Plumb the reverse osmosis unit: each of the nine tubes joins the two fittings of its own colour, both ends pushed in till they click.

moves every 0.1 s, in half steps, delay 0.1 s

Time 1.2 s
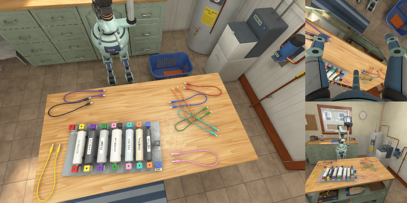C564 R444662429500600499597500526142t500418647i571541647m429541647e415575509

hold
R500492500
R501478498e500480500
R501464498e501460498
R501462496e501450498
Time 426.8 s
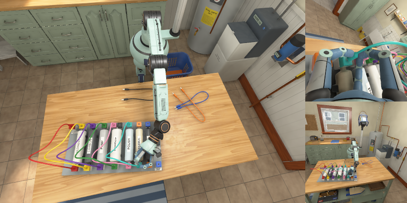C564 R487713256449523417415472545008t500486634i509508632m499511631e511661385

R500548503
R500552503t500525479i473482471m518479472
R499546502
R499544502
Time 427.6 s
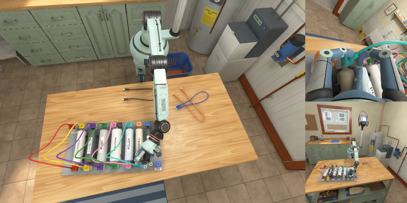C564 R488715257449523417415472545009t500486634i510508632m500511631e512663386

R498508499
hold
hold
R500506500t500523481i476483475m518483475
R500504500t500513489i486489487m508489487
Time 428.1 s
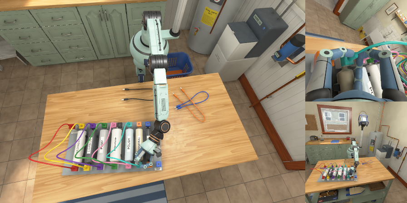C564 R488714257449524417415472544008t500486634i509508632m499511631e512661386

R500498500t500501497i501498498m494498498
R499494502t500496499i507501501m488502501
R504494508t500496499i509501502m488502502
R513494517i510501502m488499502
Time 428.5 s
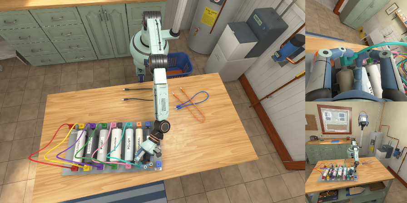C564 R487714257449524418415471544011t500484633i509509631m494510630e511659386

R528490536t500499499i509500502m493499501
R544488552m494498501
R563480556t500501500i499500500m495498501
R581470552m500499500
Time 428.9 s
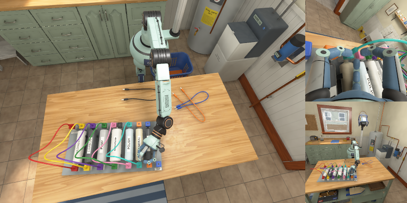C564 R493712264449524417415471544023t500481632i519509633m484510633e515648387

R587466554
R587468557i498500500m502500500
R581470565m502500500
R578472573
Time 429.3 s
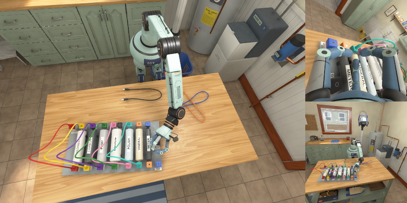C564 R511705276449524417415471543021t500482633i516509633m483509633e525634392

R575474578
R572478581
R570478584
R565478583503502500500
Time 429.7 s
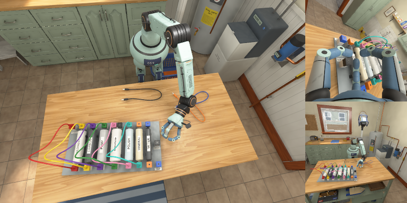C564 R528699295450524417415471543020t500482633i516509633m485509633e536619402

R557480587505496496500
R546484586508486493500
R531488580514474485500
R519492571519464477500
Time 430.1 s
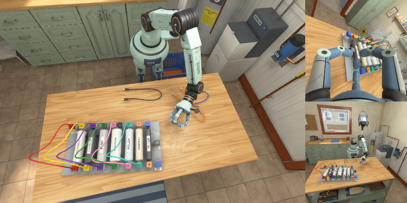C564 R540695313457529414411473535020t500482633i515509633m485509633e538604412

R511496576524462471500
R509498582529464467500
R509498586534466468500
R509498589537470470500
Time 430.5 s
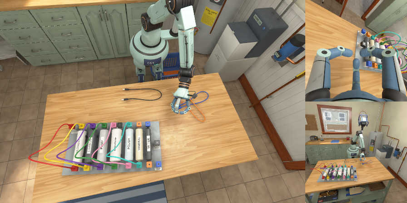C564 R543694329490551415401489506020t500482633i515509633m485509633e526587425

R510498594543472475500
R512502598547474480500
R513512600550476490500
R515526594553476499500
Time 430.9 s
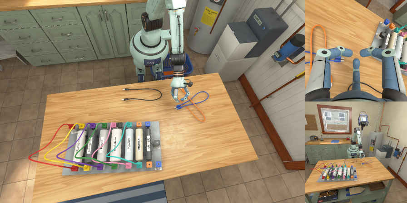C564 R546695351515574435401507485020t500482633i515509633m485509633e516577438

R522540578553476502500
R524552565554476505500
R525560551553478509500
R525564541551478515500
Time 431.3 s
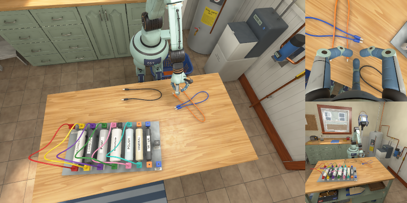C564 R550704367521591465404512473020t500482633i515509633m485509633e517577437

R523566537547478524500
R522562534540480530500
R515546524527484527500
R511530516517488520500
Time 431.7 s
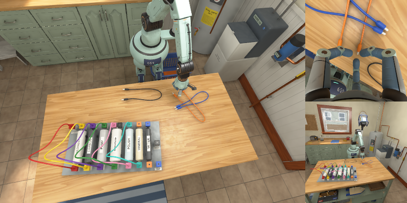C564 R555718376507600500408506462020t500482633i515509633m485509633e525587425

R506516509509494512500
R503508502504496505500
R502504501
hold
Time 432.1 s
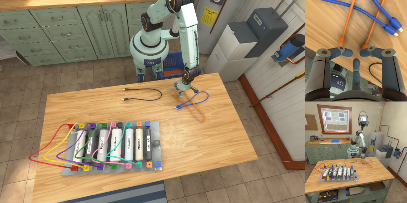C564 R556722379496600509410500457020t500482633i515509633m485509633e531592421

hold
R525512523500492500500t500496500i503501500m497501500
R546526542500484500500
R543538537498486499500t500497500
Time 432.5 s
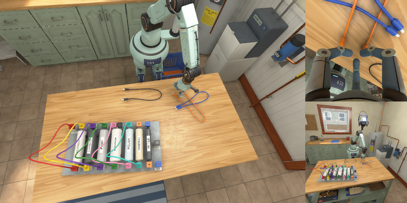C564 R559724382495600509412500453022t500480633i517510633m483510633e534593422

R526542522498492499500
R510530510
R505514504500498500500
R502504501
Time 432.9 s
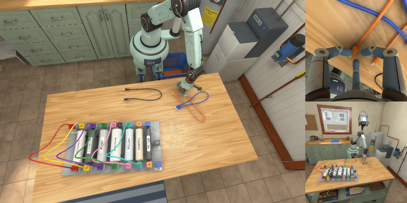C564 R564731386495600508415500448026t500479633i518510633m482510633e538596420

hold
hold
hold
R500502500
R501506498
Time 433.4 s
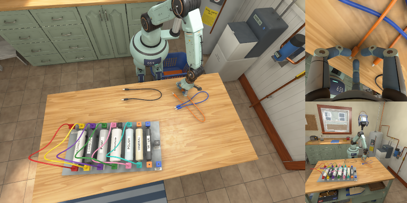C564 R564731386495600507415500448026t500479633i518510633m482510633e538596420

R501510498
R500512500
R500512500
R500510500
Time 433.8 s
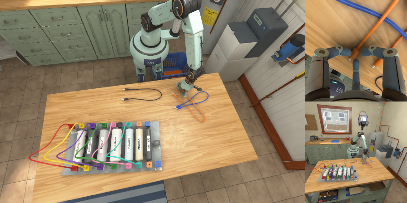C564 R564734386495600508415500448026t500479633i518510633m482510633e539598419

R500508500
R500508500
R500508500
R500506500
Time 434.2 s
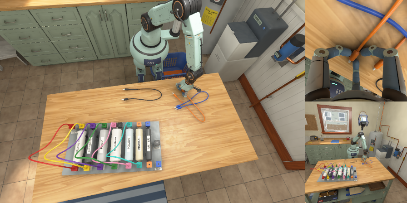C564 R564735386495600508415500448026t500479633i518510633m482510633e539599418

R500506500
R500500500
Ri501501501
Ri501501501
